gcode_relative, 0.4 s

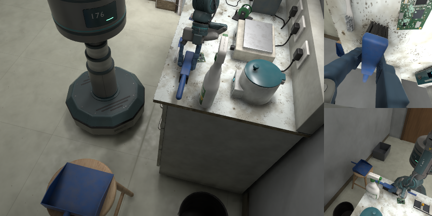R 534 221 796, 34 -35 -87, 71 71 0, 35. Camera 1074 -300 1541, -46 34 -82, 52 85 6

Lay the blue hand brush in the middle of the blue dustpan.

G91 G1 X3.9 Y-22.2 Z34.3 A0.0 B0.0 C0.0 S25.1
